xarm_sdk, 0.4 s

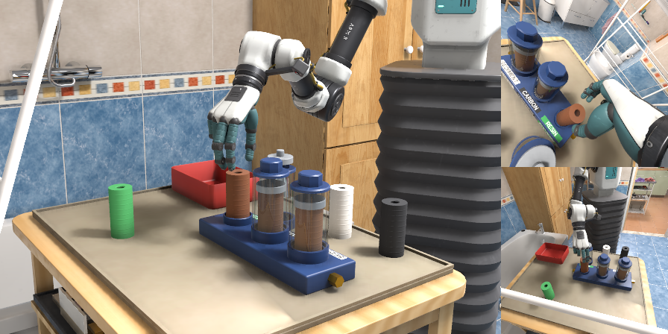R 499 -340 971, -1 1 -100, 99 -16 -1, 59, tips 15 10 125, 24 84 126, 6 84 126, -10 40 66, -21 40 59. Base. Camera 1510 112 1244, -89 -38 -25, -39 92 0
arm.set_servo_cartesian([498.9, -339.8, 971.2, -179.6, -0.3, 80.8])
arm.set_gripper_position(524)
arm.move_thumb(15.1, 9.6, 124.7)
arm.move_index(24.0, 83.7, 125.7)
arm.move_middle(6.1, 84.0, 125.7)
arm.move_ring(-10.1, 40.5, 65.8)
arm.move_little(-21.2, 39.5, 59.4)
base.move(0.0, 0.0, 0.0)

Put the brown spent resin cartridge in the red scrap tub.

arm.set_servo_cartesian([499.2, -340.8, 969.4, -180.0, -0.2, 80.4])
arm.move_thumb(15.1, 9.5, 124.7)
arm.move_index(24.0, 83.9, 125.7)
arm.move_middle(6.1, 84.4, 125.7)
arm.move_little(-20.9, 39.5, 59.6)
base.move(-0.1, -0.1, 0.0)
